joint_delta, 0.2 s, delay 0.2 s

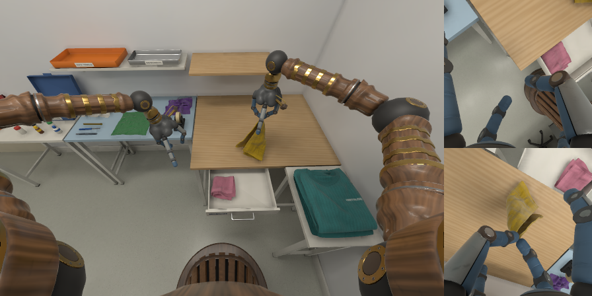R joints 39 84 -88 87 82 -91 -25, 776 -212 1076, 4 0 -100, 30 95 1, 0, tips 0 -11 175, 115 0 177, 0 9 173, -116 0 177. L joints 55 94 -111 106 -84 56 -31, 662 243 989, 5 -26 -97, 20 -94 26, 44, tips 0 32 179, 146 0 158, 0 -32 179, -146 0 157. Torso joints 421. Base. Head 0 52. Camera 114 1 1658, 61 0 -79, 0 -100 0

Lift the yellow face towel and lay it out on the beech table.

R505527525529520480555500t500519487i501500500m500474479r500500500 L500499499500499499500501t500500500i501500500m500500500r501500500 T501 B500500500 E500500
